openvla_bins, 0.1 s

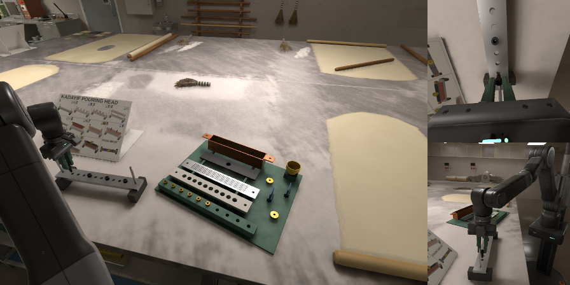R -570 85 822, -12 78 62, -19 60 -78, 15. Base. Camera 677, 0 -79 -61

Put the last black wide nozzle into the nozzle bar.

128 132 131 128 128 128 0 128 128 128
